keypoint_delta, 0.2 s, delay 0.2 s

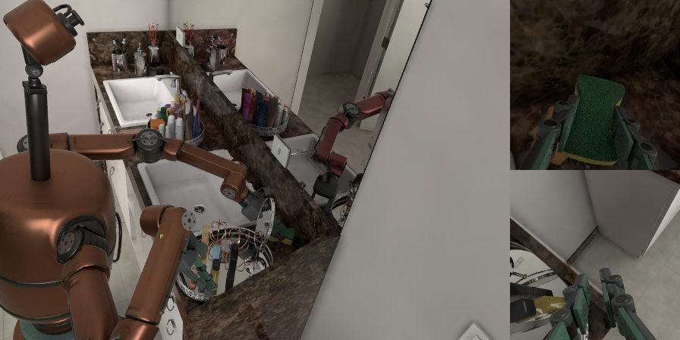R -8 940 658, 52 85 -9, -18 0 -98, 16. L 240 1071 1026, 76 63 -15, -18 0 -98, 42. Camera 1982, 8 61 79, 99 -13 0

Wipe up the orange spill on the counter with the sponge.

R500500500 L489502512511503534491503527
